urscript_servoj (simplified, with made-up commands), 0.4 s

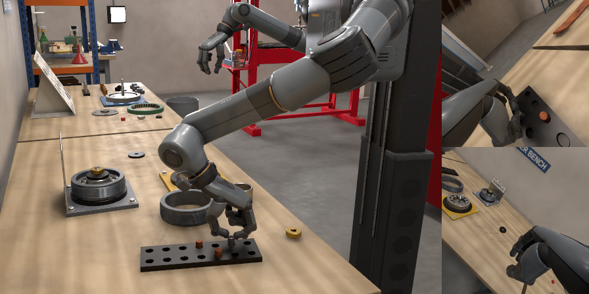R joints -35 48 45 134 79 -79 -15, 357 -467 267, 0 -1 -100, 95 33 0, 17, tips 17 30 124, 25 63 125, 6 63 125, -13 40 67. L joints 49 63 -77 94 96 -93 -145, 420 324 26, 0 -1 -100, 100 -7 0, 1, tips 17 -31 108, 25 -55 109, 6 -44 69, -13 -41 62. Torso joints 786. Camera 574 1158 492, -15 -94 -30, -99 15 0
right: servoj([-0.6033, 0.8427, 0.7914, 2.3359, 1.3800, -1.3842, -0.2617])
right: rq_move(211)
right: set_thumb([0.017, 0.030, 0.124])
right: set_index([0.025, 0.063, 0.125])
right: set_middle([0.006, 0.063, 0.125])
right: set_ring([-0.013, 0.040, 0.067])
left: servoj([0.8483, 1.0955, -1.3376, 1.6379, 1.6753, -1.6151, -2.5375])
left: rq_move(251)
left: set_thumb([0.017, -0.031, 0.108])
left: set_index([0.025, -0.055, 0.109])
left: set_middle([0.006, -0.044, 0.069])
left: set_ring([-0.013, -0.041, 0.062])
set_torso([0.786])

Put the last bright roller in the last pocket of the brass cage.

right: servoj([-0.6021, 0.8435, 0.7888, 2.3321, 1.3795, -1.3828, -0.2635])
right: set_thumb([0.018, 0.030, 0.124])
left: servoj([0.9265, 1.1340, -1.3229, 1.7911, 1.7132, -1.6928, -2.4777])
left: rq_move(255)
left: set_thumb([0.018, -0.034, 0.107])
left: set_index([0.025, -0.052, 0.108])
left: set_middle([0.006, -0.044, 0.070])
